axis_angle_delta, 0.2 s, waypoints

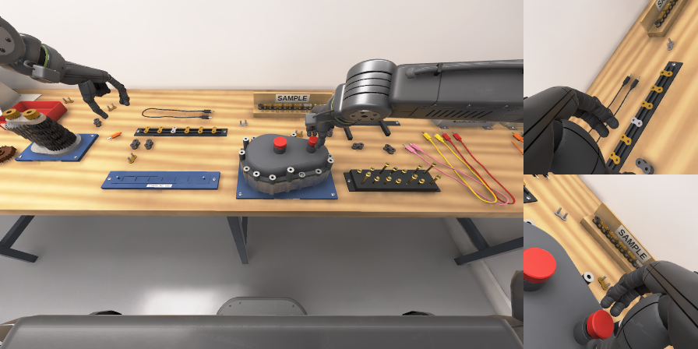R 493 -132 1016, 0 0 -100, 99 12 0, 33, tips 12 17 105, 20 62 106, 5 62 105, -8 34 55, -18 33 49. L 543 362 1071, 0 -1 -100, -92 39 0, 46, tips 13 -10 104, 20 -69 105, 5 -68 105, -8 -34 55, -18 -32 50. Base. Head 0 53. Camera 128 1 1349, 60 0 -80, 0 -100 0

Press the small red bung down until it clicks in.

right position: 0.0 0.1 0.8; thumb: 0.0 0.0 0.0; index: 0.0 -0.1 0.0; middle: 0.0 0.0 0.0; ring: 0.0 0.0 0.0; little: 0.0 0.0 0.0
left gripper: 4.6; thumb: 0.0 0.0 0.0; index: 0.0 0.0 0.0; middle: 0.0 0.0 0.0; ring: 0.0 0.0 0.0; little: 0.0 0.0 0.0
